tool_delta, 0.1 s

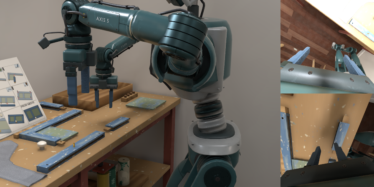R -145 491 1645, 0 100 0, 100 0 -5, 44. L -153 279 1025, 0 100 0, 12 0 99, 110. Base. Camera 583, 0 26 97, 100 -1 0

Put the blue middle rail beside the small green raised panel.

R538547499500500534500 L500500501 B500500500
